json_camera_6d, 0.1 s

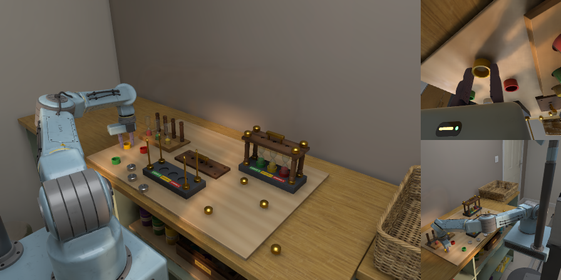R -324 10 1272, 4 92 40, 88 -22 43, 30. Base. Camera 614, -1 -89 -45
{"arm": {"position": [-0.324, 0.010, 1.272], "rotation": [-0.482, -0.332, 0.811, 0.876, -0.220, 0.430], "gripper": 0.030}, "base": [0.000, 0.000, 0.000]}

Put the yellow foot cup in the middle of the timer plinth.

{"arm": {"position": [-0.323, 0.001, 1.267], "rotation": [-0.482, -0.332, 0.811, 0.875, -0.221, 0.430], "gripper": 0.000}, "base": [0.000, 0.000, 0.000]}
